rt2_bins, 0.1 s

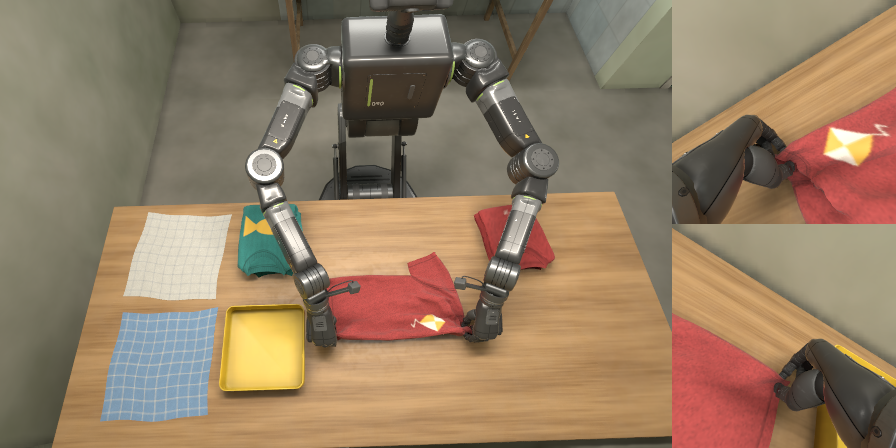R 702 -194 25, 0 17 -99, 100 0 0, 0, tips 16 38 123, 16 56 124, 7 44 64, -10 42 57, -22 41 52. L 703 178 24, 0 -17 -99, -100 0 0, 2, tips 15 -35 124, 16 -59 125, 6 -44 70, -10 -41 62, -21 -40 57. Base. Camera 848 -184 1074, -42 1 -91, 4 100 -1

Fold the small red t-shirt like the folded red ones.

0 129 128 128 128 128 128 226 128 126 128 127 129 128 127 128 131 128 126 131 128 129 129 128 128 128 128 128 128 222 128 129 127 128 127 127 128 128 128 128 128 128 128 128 128 128 128 128
